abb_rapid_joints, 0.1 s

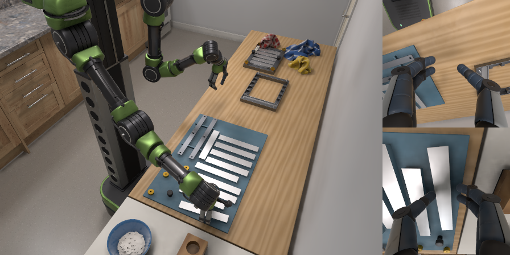R joints 9 43 40 36 -100 66, 677 -245 891, 0 0 -100, 28 -96 0, 39, tips 0 -29 145, 12 28 147, -12 28 147. L joints 17 -13 138 -34 -100 -134, 339 365 1006, 0 0 -100, 23 97 0, 42, tips 0 30 145, 12 -29 147, -12 -29 147. Torso joints 697. Base. Camera 956 -752 1904, -42 59 -69, 82 58 0
T_ROB_R: MoveAbsJ [8.6,43.2,40.4,36.4,-100.4,66.2], vmax, fine, tool0;
T_ROB_R: g_MoveTo 39.4;
T_ROB_R: Set_thumb [0.0,-28.8,145.1];
T_ROB_R: Set_index [11.5,27.6,146.7];
T_ROB_R: Set_middle [-11.5,27.6,146.6];
T_ROB_L: MoveAbsJ [17.5,-13.4,138.3,-34.0,-99.8,-134.4], vmax, fine, tool0;
T_ROB_L: g_MoveTo 41.9;
T_ROB_L: Set_thumb [0.0,30.2,145.4];
T_ROB_L: Set_index [11.5,-28.7,146.8];
T_ROB_L: Set_middle [-11.5,-28.9,146.7];
Set_torso [697.1];
Set_base [0.0,0.0,0.0];

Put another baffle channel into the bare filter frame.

T_ROB_R: MoveAbsJ [8.7,44.0,38.7,36.1,-99.8,66.4], vmax, fine, tool0;
T_ROB_R: g_MoveTo 38.7;
T_ROB_R: Set_thumb [0.0,-27.9,145.0];
T_ROB_R: Set_index [11.5,26.9,146.7];
T_ROB_R: Set_middle [-11.5,26.9,146.6];
T_ROB_L: Set_thumb [0.0,30.3,145.4];
T_ROB_L: Set_index [11.5,-28.2,146.8];
T_ROB_L: Set_middle [-11.5,-28.4,146.6];
Set_base [0.0,-0.1,0.0];
